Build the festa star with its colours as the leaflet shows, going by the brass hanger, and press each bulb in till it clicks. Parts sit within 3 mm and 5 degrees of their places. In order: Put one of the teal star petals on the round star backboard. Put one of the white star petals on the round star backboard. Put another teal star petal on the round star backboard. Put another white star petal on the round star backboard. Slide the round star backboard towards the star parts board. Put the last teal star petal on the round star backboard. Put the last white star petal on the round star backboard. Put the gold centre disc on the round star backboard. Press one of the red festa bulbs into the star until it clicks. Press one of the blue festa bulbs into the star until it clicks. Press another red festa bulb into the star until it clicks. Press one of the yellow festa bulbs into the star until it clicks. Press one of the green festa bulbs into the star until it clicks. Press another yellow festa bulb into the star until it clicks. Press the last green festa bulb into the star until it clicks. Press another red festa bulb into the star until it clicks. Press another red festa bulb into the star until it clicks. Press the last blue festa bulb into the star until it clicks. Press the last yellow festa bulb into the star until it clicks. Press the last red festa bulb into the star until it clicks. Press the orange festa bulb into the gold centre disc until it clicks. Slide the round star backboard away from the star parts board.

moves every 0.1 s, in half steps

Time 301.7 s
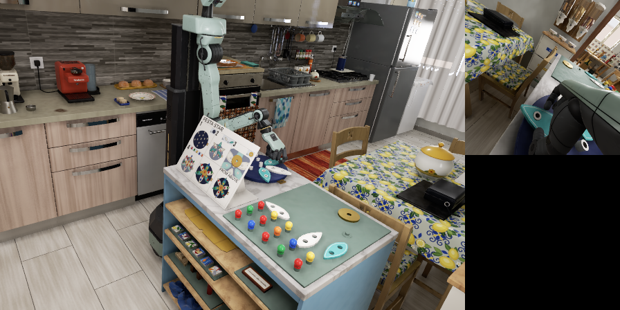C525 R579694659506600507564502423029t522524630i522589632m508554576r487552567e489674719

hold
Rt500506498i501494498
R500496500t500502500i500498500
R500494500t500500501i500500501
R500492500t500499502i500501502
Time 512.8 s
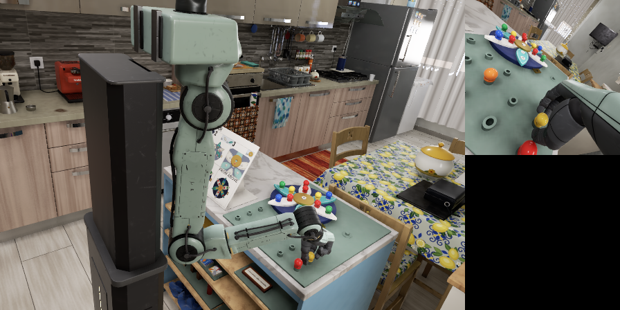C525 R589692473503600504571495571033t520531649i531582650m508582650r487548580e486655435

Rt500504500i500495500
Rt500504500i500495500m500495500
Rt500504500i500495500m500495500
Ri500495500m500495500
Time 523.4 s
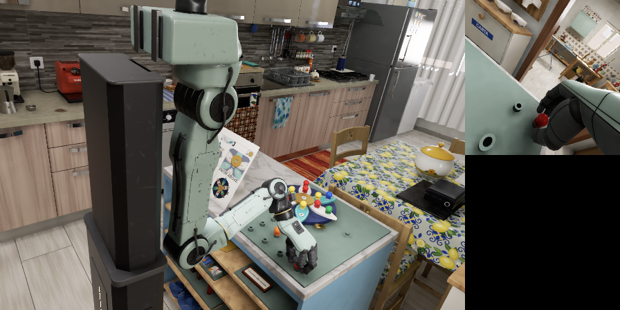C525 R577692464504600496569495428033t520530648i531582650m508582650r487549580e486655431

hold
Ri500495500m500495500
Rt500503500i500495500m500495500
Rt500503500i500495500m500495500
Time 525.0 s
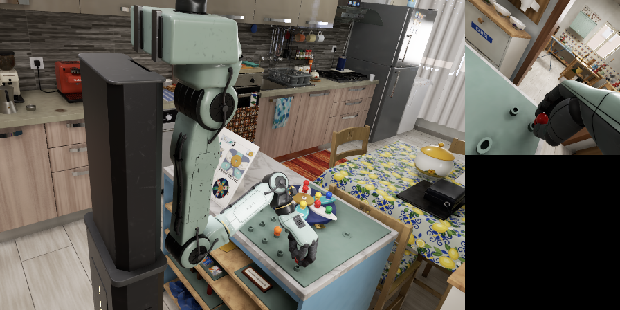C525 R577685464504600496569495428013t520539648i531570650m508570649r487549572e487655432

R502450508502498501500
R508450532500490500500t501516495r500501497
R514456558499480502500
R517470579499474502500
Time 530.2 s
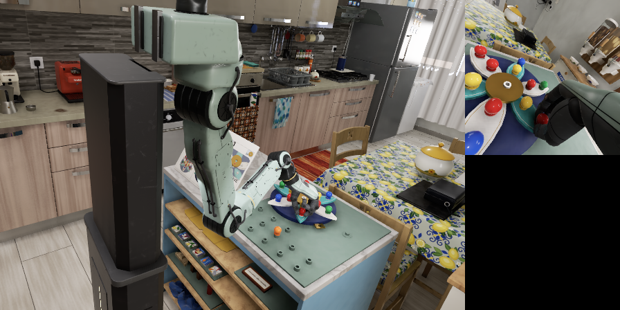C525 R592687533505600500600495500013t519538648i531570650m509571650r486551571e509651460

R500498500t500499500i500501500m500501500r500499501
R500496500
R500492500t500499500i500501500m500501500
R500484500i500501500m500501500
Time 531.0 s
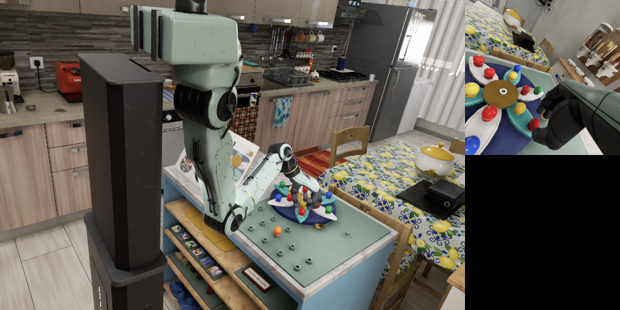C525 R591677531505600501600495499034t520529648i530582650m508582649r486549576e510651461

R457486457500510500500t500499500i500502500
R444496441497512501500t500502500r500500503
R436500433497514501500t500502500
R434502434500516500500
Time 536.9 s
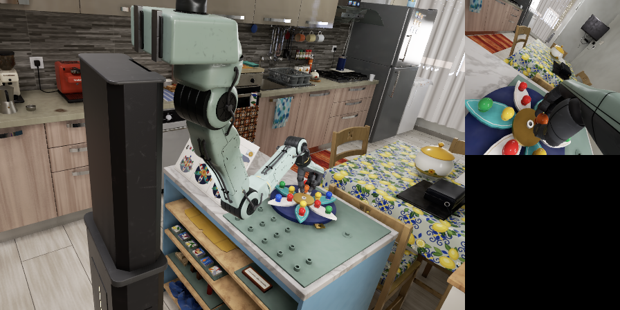C525 R599676561504600501584496554012t520539648i531570650m508570650r486551567e522643474

R503528507
R498520499
hold
hold
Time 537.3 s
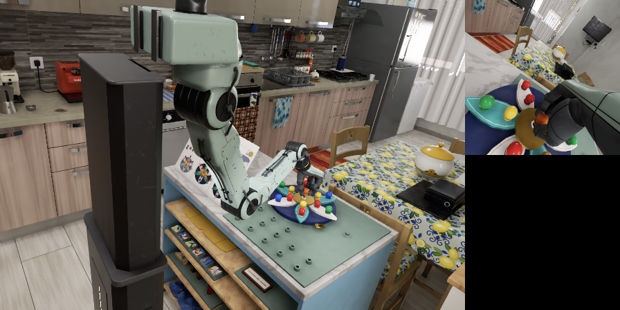C525 R599680562504600502583495555012t520539648i531570650m508570650r486551567e522643474

hold
R500504500
R500506500
R500506500
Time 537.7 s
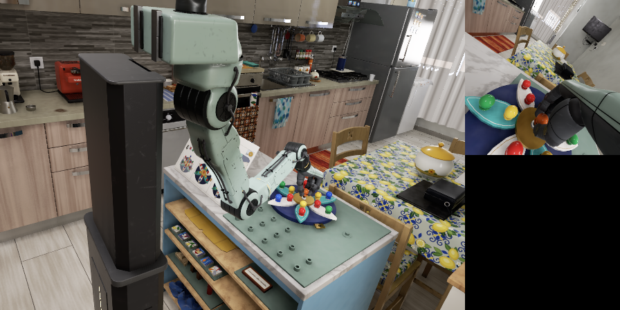C525 R600681562504600503583495555012t520539648i531570650m508570650r486551567e522643474

R500506500
R500508500
R500508500
hold
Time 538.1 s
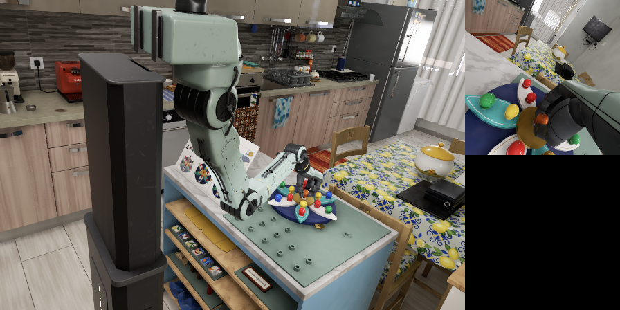C525 R600683562504600503583495555012t520539648i531570650m508570650r486551567e522644474

hold
hold
R500508500
R500516500
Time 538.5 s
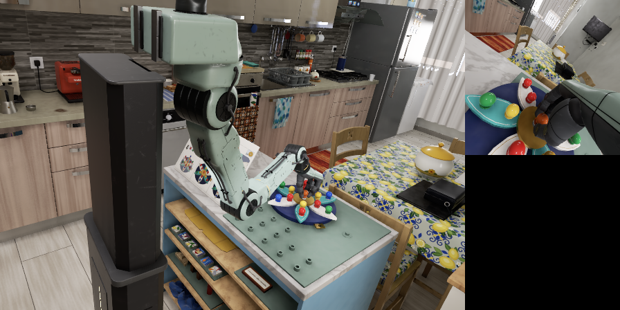C525 R600684562504600503583495555012t520539648i531570650m508570650r486551567e522644473

R500522500
R498526499
R498532499
R498536499
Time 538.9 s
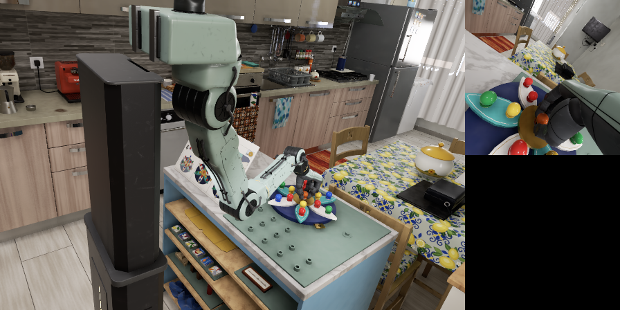C525 R600685562505600504583494555012t520539648i531570650m508570649r486551567e522644473

Rt501513497i498493498m499494498
Rt501508499i499495499m500496499r500500501
R499522497t500504499i499497499m500498499r500499503
R499510497r500499504
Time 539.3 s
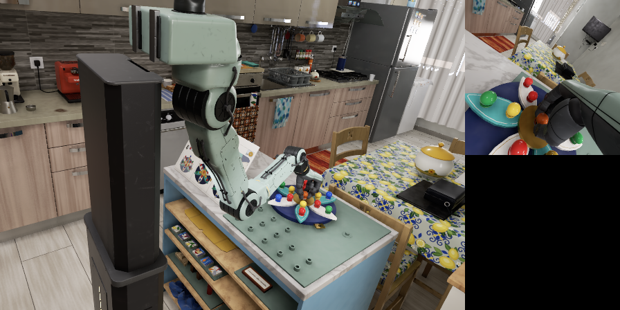C525 R600685562505600503583494555013t520538648i531570650m508570649r486551569e522644473

R498502499t500504499r500499504
R498496499
R499494497t501506499m500497499r500499502
Rt501507499i499495499m500496499
Rt500508498m500495498
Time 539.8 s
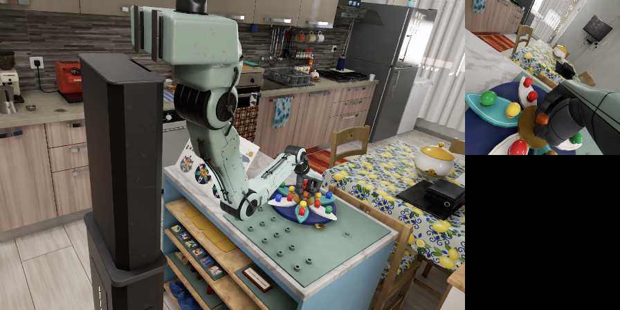C525 R600685562504600502583495555013t520539648i531571650m508571650r486549573e522644473

Rt500509498i499493498m500494498r500501499
Rt500507498i499495498m500495498
R500498500t500502499i499498499m500499499r500500499
R498500499t500499500i500501500m500501500r500499501
R498498499i500501500
R500494500t500499500i500501500m500501500
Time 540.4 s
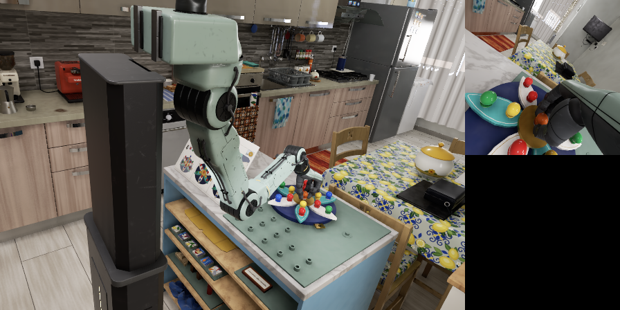C525 R599684562504600503583495555016t520537648i532573650m509572650r486549573e522644473

R500484500t500499500i500501500m500501500
R500472500t500497500i500503500m500503500
R500460500t500493500i499508499m500508499r500500502
R498454499t500491500i499509499m499510499r500499504
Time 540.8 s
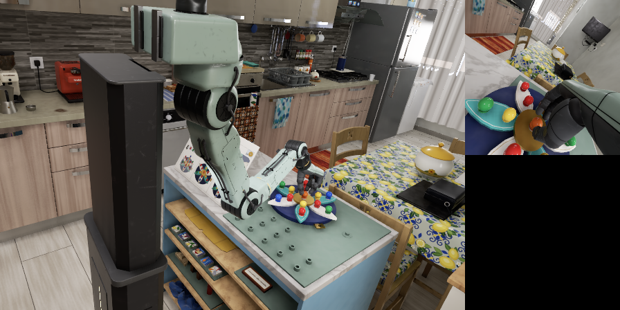C525 R600677562505600503583495555028t520532649i531579650m509579650r486549574e522643474

R498464499t500495500i499506499m500507499r500499505
R500476500t500499500i500502500m500502500
Rt500502500i500499500m500499500r500500502
R500498500t500502500r500500501
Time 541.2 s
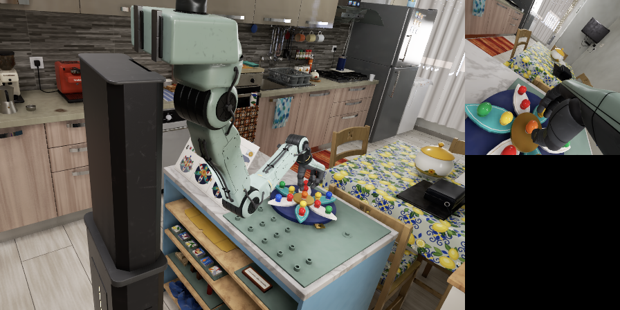C525 R599673562504600503583495555035t520529649i531583650m508583650r486548579e523642475

Rr500500501
hold
hold
Rt499496501i499506502m500495497
Rt499483502i496520503m499480484
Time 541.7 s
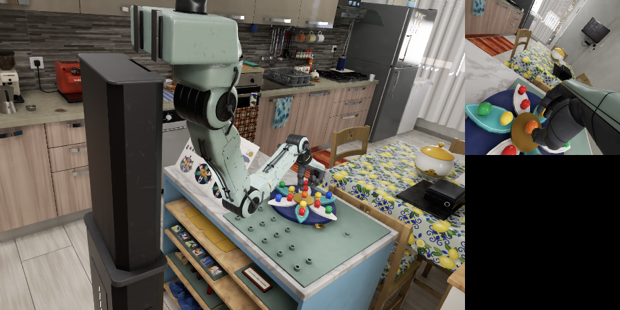C525 R599673562504600503583495555035t520529649i531584650m508581649r486548580e523642475

Rt500471502i493532501m499473464
Rt501468499i494533497m499478453
Rt501473497i493522496m501491460
Rm501497481
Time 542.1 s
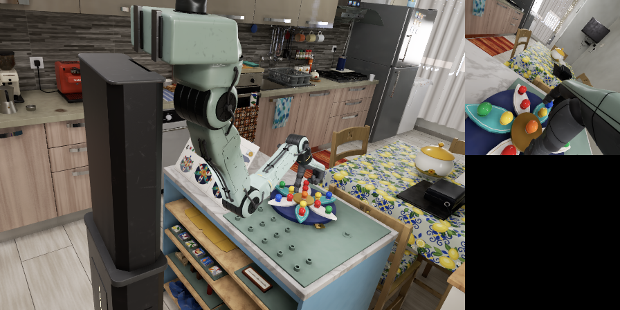C525 R599673562504600503583495555074t520494649i523622650m507553599r486548580e523642475

Rt500493498m501499493
Rm500500496
hold
hold
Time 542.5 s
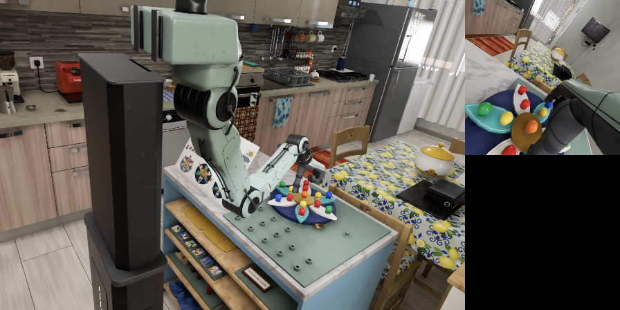C525 R599673562504600503583495555083t520487647i520625649m508552589r486548580e523642475

hold
R504500486503502502500t500508501i499493501
R510500471508506506500t500511501i499489501
R512500457512510508500t500513501i500488501
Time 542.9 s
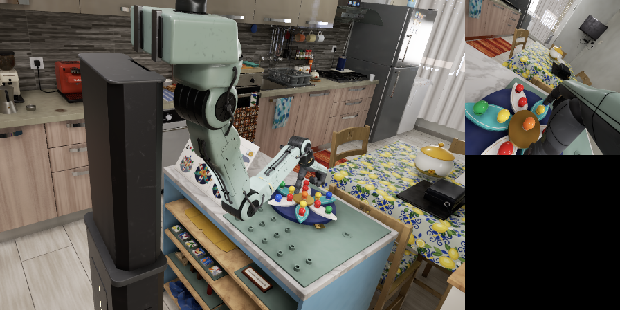C525 R601673558502600507585495552069t520496649i519615650m508553589r486548580e523643473

R514500447514512512500t500511500i500490500
R519500436518514512500t500511500i500490500
R522500428520518513500t500511500i500489500
R521502422521518512500t500511500i500489500
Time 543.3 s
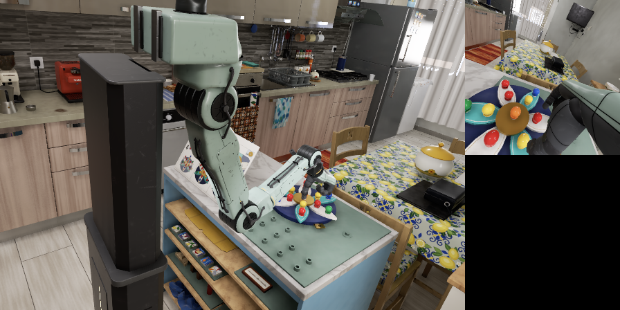C525 R605673543494598521591497541048t520510649i520602650m508553589r486548580e522647463

R522504421521518512500t500511500i500489500
R522510421523518513500t500510500i500495500
R521520425522518510500t500502500i500495500
R516532436519516508500t500502500i500496500
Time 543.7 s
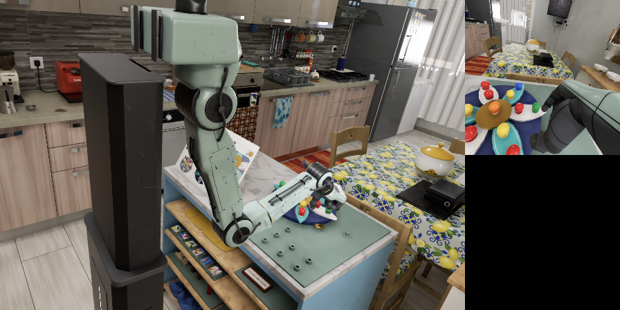C525 R609676527490592539596499527035t520519649i520593650m508552589r486548580e517651451

R512540453516512506500i500498500
R507544471t500507499i501493499m500500498r500500498
R503542488503504499500t500501500i500499500m500500501r500500501
R501532498t500503500i500496500m500500501r500501500
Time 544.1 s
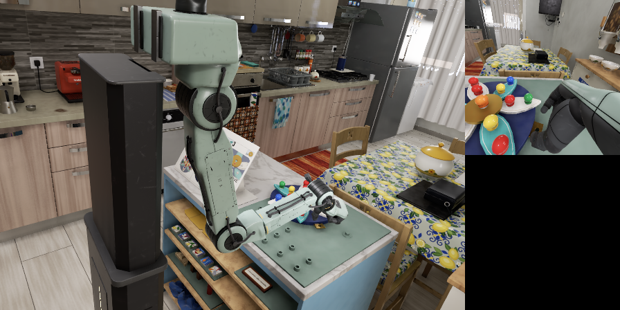C525 R611685522491589545597499523029t520523648i520589650m508552589r486548579e513653447

R499520502500500500500t500499501i499502501r500500501
R499510502t500499500
hold
hold
hold
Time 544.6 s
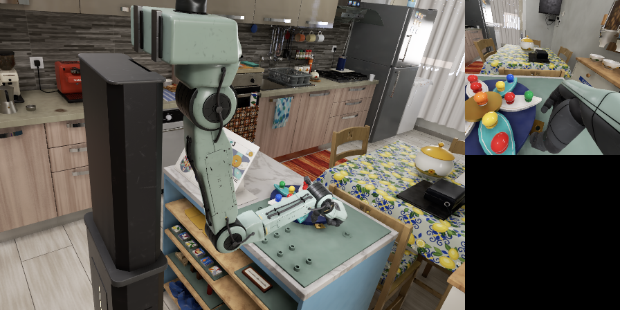C525 R610687522490589545597499523031t520522649i520591650m508552589r486548580e512653446

R500512500499498497500
R500526500
R498532499501498498500
R499528502
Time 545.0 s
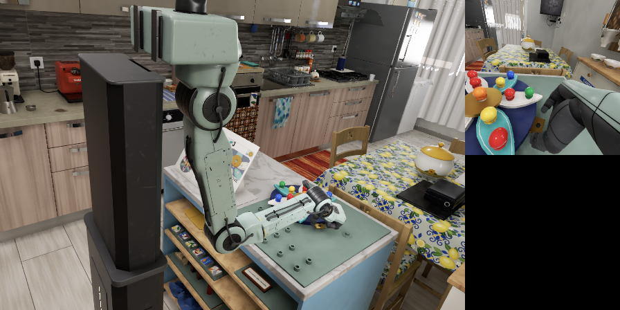C525 R610691522491589544597497525031t520521648i520591650m508552589r486548580e511653446

R498520506
R495512511
R497506512
R497502512
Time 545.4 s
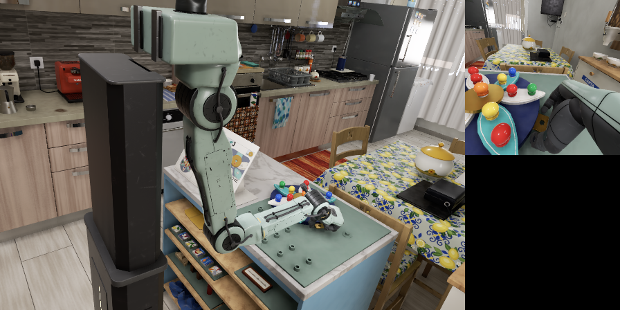C525 R610695524491589545597497525031t520522648i520591650m508552589r486548580e511653446

R498502518
R497502522500498500500
R497502529500496500500
R495504540500496500500
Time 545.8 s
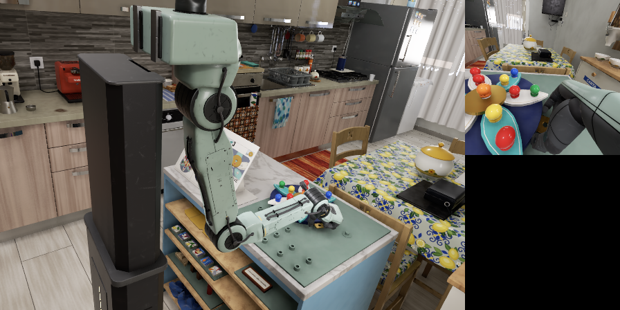C525 R610694527491589544597497526032t517521648i519591650m508552589r486548580e513653448

R495504547500494500500t503501501
R492504552501492498500
R490504551503492499500i501500499
R490504551502494501500t503502500i501499499
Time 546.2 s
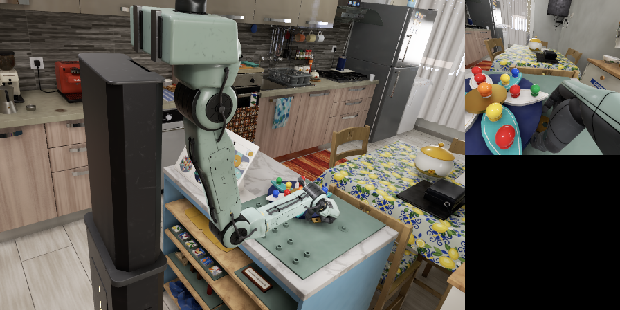C525 R608694537489589544595497530032t518521649i519592650m508552589r486548580e516652451

R492504552500494500500
R491504549501494498500
R489504548503494499500i502498500
R491504547503494499500i501499500
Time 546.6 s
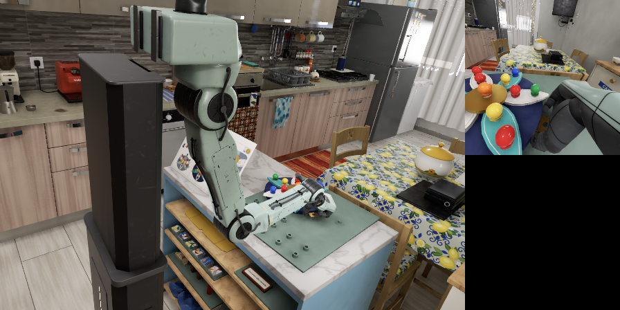C525 R607694546487589543594498534032t518521649i519592649m508552590r486548580e519650456

R490504544501494498500t502506499i502495500m500500499r500500499
R492504538500494500500t501510499i501492500m500500496r500500496
R492504533t502511498i502489499
R492504526503496499500m500500496r500500496
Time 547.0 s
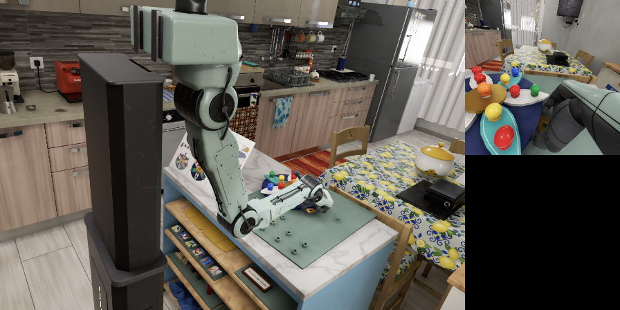C525 R606694553486589542593497536026t518526648i519590650m508552586r486548576e521649459

R493504517t502505500i501493500m500500496r500500497
Rt501502500i501497500m500500496r500500497
R496502507m500500496r500501497
Rt501501500i501499500m500500498
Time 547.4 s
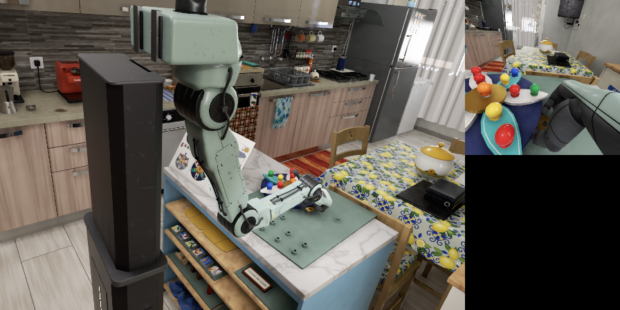C525 R605695554486589543593497537023t519528648i519587650m508552581r486549573e521648460

Rt501499501i501500500m500500501r500501501
R500502500m500500503r500500503
R502502494m500500504r500500503
R502504489m500500504r500499503
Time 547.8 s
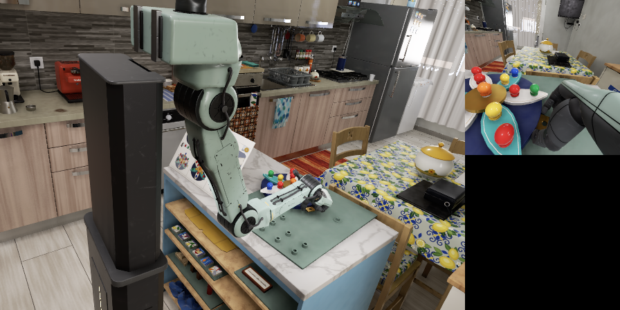C525 R606695554485589543593497538023t520528649i520587650m508552583r486549574e521649459

R503506488
R504506491t498493500i499503500m500500505r500499505
Rt497492500m500500503r500500504
Rt496491500m500500503
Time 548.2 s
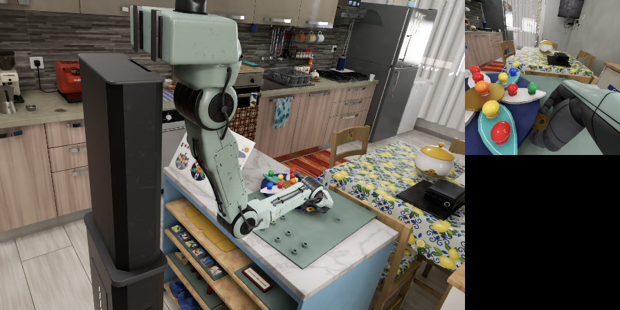C525 R606695552485589543593497538027t522525648i520590650m508552588r487548579e521649459

Rt496492500
Rt497499500i500499500
Rt497504500i500496500
Rt498504500
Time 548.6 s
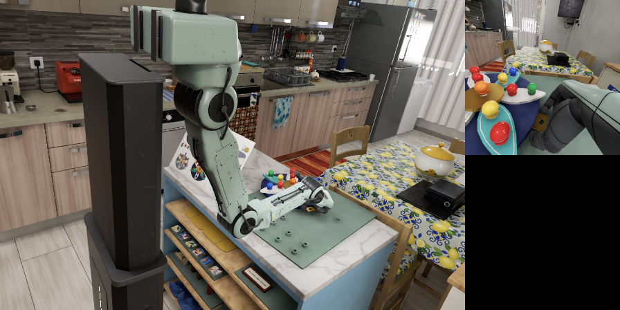C525 R606695552485589543593497538028t522523648i520589650m508552589r486549580e521649459

Rt498504500i500496500
Rt498504500i500496500
Ri500496500
Rt498505500i500501500
hold
Rt498505500
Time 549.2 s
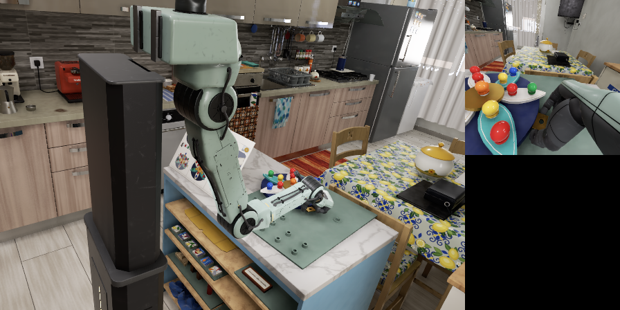C525 R606695552485589543593497538024t522527649i520587650m508552590r486549580e521649459

Rt497505500
Rt497506499
Rt497506499
Rt498506499
Rt498505499i500496500r500500499
Rt499516496i502485497m500500497r500500497
Rt501528491i504473492m500500496r500500496
Rt501535487i505468489m500500496
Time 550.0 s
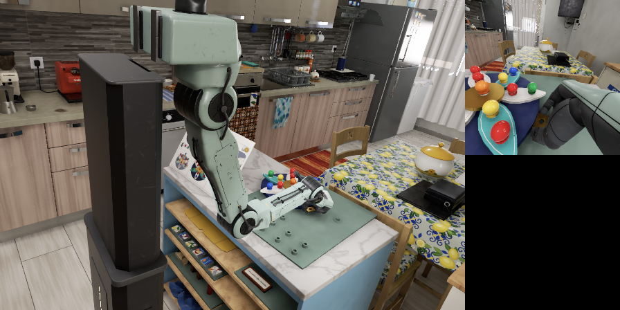C525 R606695552485589543592497538018t522531648i520584649m508552586r486549577e521649459

Rm500500496r500500497
Rt501535488i505469490m500500496r500500497
Rm500500496r500500497
Rt500528490m500500496r500501497
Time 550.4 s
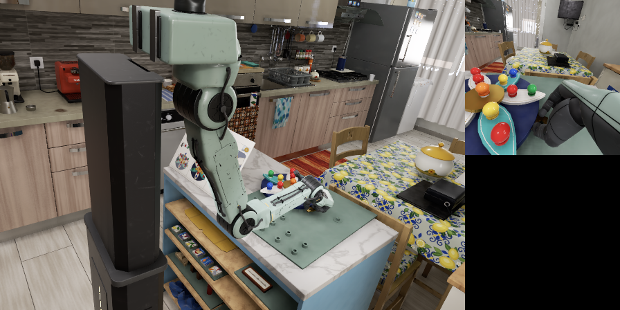C525 R606694552486589544593496538005t523540647i522576648m508552581r487549573e521649459

Rt500527490i503475491m500500496r500501497
R501512496t500527489m500500496r500501497
R501510488i503475490m500501497r500501497
R503510481498502503500
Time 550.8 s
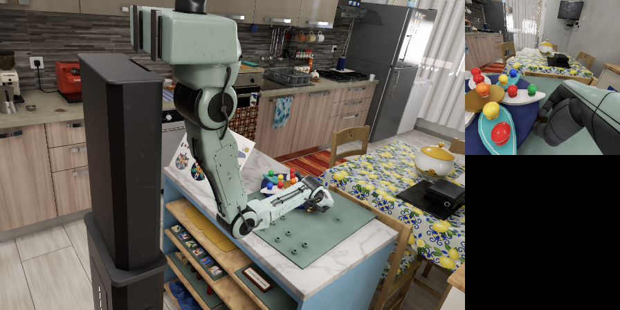C525 R606694552486589544592496538005t523540647i522576649m508553577r486550569e520649458

R504510472496504502500
R507510461m500501499r500501499
R508510455498504503500
R511510452498506503500
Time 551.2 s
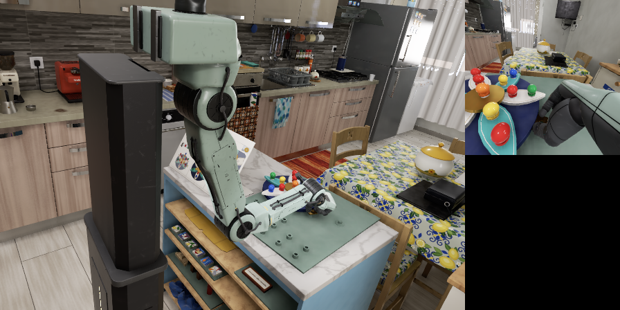C525 R607693546487588545593496536006t523540647i522576649m508554576r486551568e519650456

R510510453
R508510455496504502500
R507510457496504502500
R509510458496504502500
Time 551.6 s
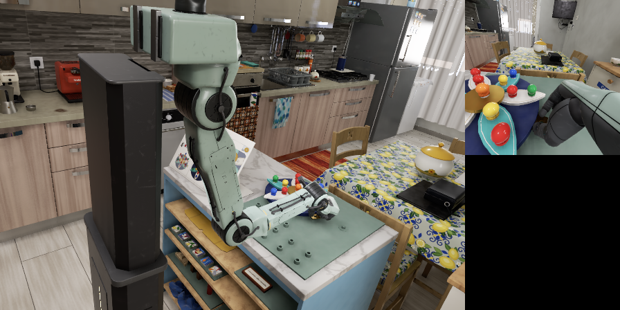C525 R609693538488589545594496534006t523540647i522576649m508554576r486551568e517651452

R509510458496504502500
R508510462496504502500
R508510467
R506510473496504502500
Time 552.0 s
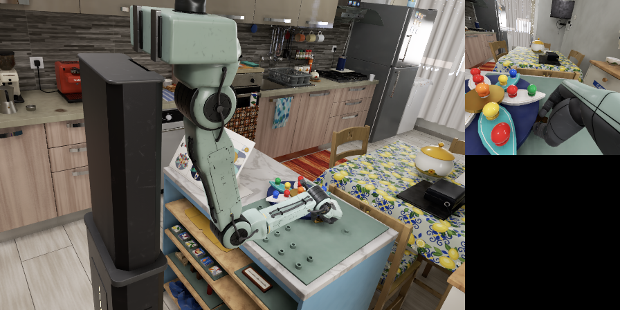C525 R610693533488589545594496533006t523540647i522576649m508554576r486551568e516652450

R504510476
hold
hold
hold
R502508494498504503500t501526490
